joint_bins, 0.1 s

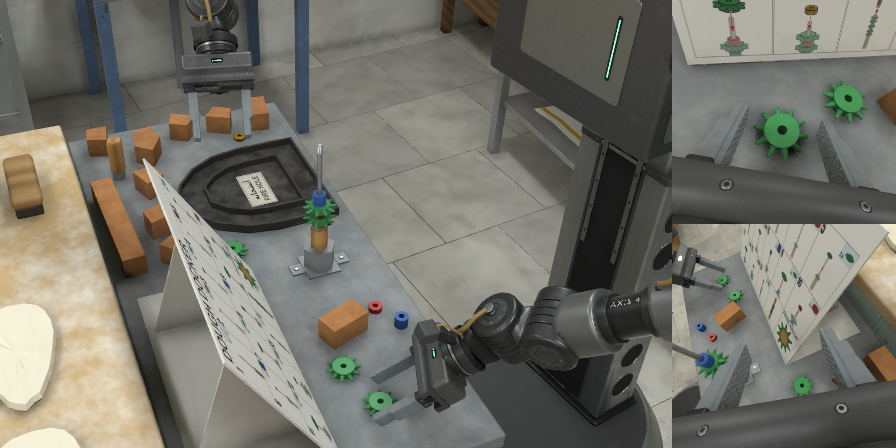R joints 93 53 -96 96 -38 19 -104, 623 -226 247, 32 70 -64, 91 -41 0, 66. L joints 77 42 -123 104 3 -33 -87, 595 184 23, 65 -40 -64, -52 -86 0, 66. Torso joints 745. Base. Camera 1104 833 985, -43 -65 -62, -84 54 2

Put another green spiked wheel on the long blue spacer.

128 128 128 128 128 128 128 154 128 128 128 128 128 128 128 96 128 128 128 128
